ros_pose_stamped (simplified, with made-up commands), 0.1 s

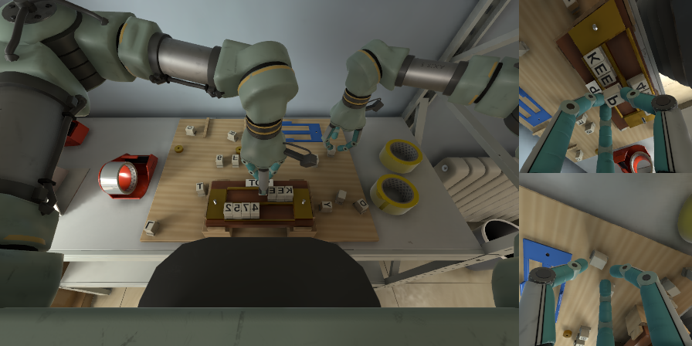R 537 -230 962, 0 0 -100, -99 16 0, 30, tips 0 -38 146, 14 8 146, -14 8 147. L 372 -9 1027, 0 0 -100, -100 0 0, 19, tips 0 32 146, 9 -5 147, -8 -5 146. Base. Head 0 54. Camera 100 -1 1423, 58 0 -81, 0 -100 0
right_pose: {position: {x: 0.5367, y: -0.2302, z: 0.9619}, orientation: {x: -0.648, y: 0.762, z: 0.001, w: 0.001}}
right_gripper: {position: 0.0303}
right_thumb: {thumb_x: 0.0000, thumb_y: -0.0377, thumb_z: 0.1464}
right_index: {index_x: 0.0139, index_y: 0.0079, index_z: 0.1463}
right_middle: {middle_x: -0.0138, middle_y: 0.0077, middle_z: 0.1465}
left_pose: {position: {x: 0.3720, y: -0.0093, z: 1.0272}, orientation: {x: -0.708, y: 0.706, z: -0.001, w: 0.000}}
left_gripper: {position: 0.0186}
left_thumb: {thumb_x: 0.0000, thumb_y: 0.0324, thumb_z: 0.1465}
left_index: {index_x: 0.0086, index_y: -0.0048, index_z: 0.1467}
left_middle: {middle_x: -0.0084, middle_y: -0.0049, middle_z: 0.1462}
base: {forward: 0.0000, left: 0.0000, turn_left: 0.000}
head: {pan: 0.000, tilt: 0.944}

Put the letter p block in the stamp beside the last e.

right_pose: {position: {x: 0.5369, y: -0.2312, z: 0.9414}, orientation: {x: -0.648, y: 0.762, z: 0.001, w: 0.001}}
right_gripper: {position: 0.0307}
right_thumb: {thumb_x: 0.0000, thumb_y: -0.0382, thumb_z: 0.1464}
right_index: {index_x: 0.0146, index_y: 0.0083, index_z: 0.1461}
right_middle: {middle_x: -0.0137, middle_y: 0.0084, middle_z: 0.1461}
left_pose: {position: {x: 0.3707, y: -0.0103, z: 1.0092}, orientation: {x: -0.708, y: 0.706, z: -0.001, w: 0.000}}
left_gripper: {position: 0.0037}
left_thumb: {thumb_x: 0.0000, thumb_y: 0.0243, thumb_z: 0.1439}
left_index: {index_x: 0.0049, index_y: 0.0005, index_z: 0.1442}
left_middle: {middle_x: -0.0047, middle_y: 0.0004, middle_z: 0.1432}
base: {forward: 0.0000, left: 0.0001, turn_left: 0.000}
